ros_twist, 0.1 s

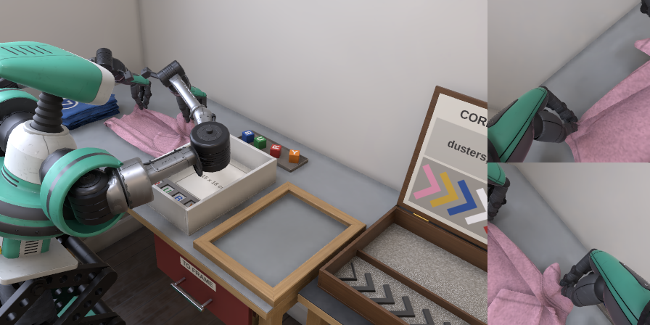R 606 74 72, 0 0 -100, 94 35 0, 0, tips 13 38 125, 21 49 125, 6 50 126, -12 47 121, -27 49 109. L 578 291 41, 5 0 -100, -100 -2 -5, 0, tips 16 -40 125, 22 -51 126, 8 -51 126, -12 -47 122, -28 -49 109. Base. Camera -276 -1080 873, 58 59 -56, 72 -69 2

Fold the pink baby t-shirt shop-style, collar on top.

right_twist: {linear: {x: -0.067, y: -0.003, z: 0.010}, angular: {x: 0.00, y: 0.00, z: 0.00}}
right_gripper: {position: 0.000}
right_thumb: {thumb_x: 0.000, thumb_y: 0.000, thumb_z: 0.000}
right_index: {index_x: 0.000, index_y: 0.000, index_z: 0.000}
right_middle: {middle_x: 0.000, middle_y: 0.000, middle_z: 0.000}
right_ring: {ring_x: 0.000, ring_y: 0.000, ring_z: 0.000}
right_little: {little_x: 0.000, little_y: 0.000, little_z: 0.000}
left_twist: {linear: {x: -0.028, y: 0.002, z: 0.009}, angular: {x: 0.01, y: -0.05, z: -0.01}}
left_gripper: {position: 0.000}
left_thumb: {thumb_x: 0.000, thumb_y: 0.000, thumb_z: 0.000}
left_index: {index_x: 0.000, index_y: 0.000, index_z: 0.000}
left_middle: {middle_x: 0.000, middle_y: 0.000, middle_z: 0.000}
left_ring: {ring_x: 0.000, ring_y: 0.000, ring_z: 0.000}
left_little: {little_x: 0.000, little_y: 0.000, little_z: 0.000}
cmd_vel: {linear: {x: 0.000, y: 0.000}, angular: {z: 0.00}}
